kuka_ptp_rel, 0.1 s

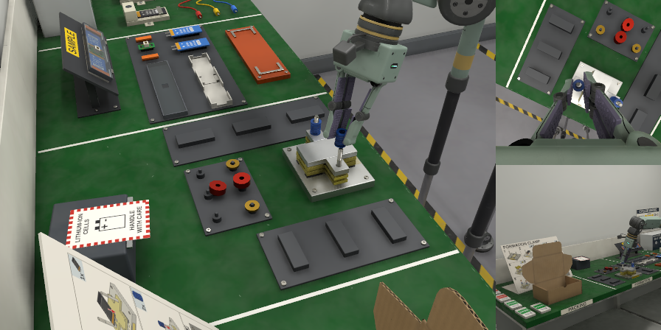R joints 18 107 -73 122 -87 88 70, 555 333 117, 29 22 -93, 61 -79 0, 17. Torso joints 575. Base. Camera 758 946 589, -6 -76 -65, -99 11 -3

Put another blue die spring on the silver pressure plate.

PTP_REL {A1 0.01, A2 -0.08, A3 -0.18, A4 0.11, A5 -0.17, A6 -0.12, A7 0.08}
GRIP(9.6)
